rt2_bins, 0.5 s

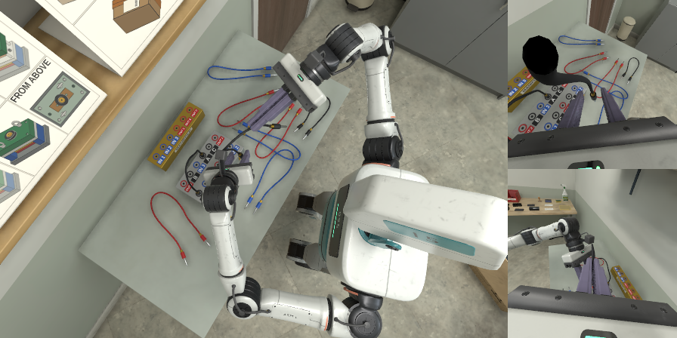R 431 -162 462, 58 64 -50, 74 -67 0, 4. L 475 -133 249, 0 -64 -77, -93 -28 23, 41. Base. Camera 372 87 1085, 6 -22 -97, -97 -23 0

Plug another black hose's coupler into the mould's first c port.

0 128 128 128 128 128 128 255 128 128 128 128 128 128 253 128 128 128
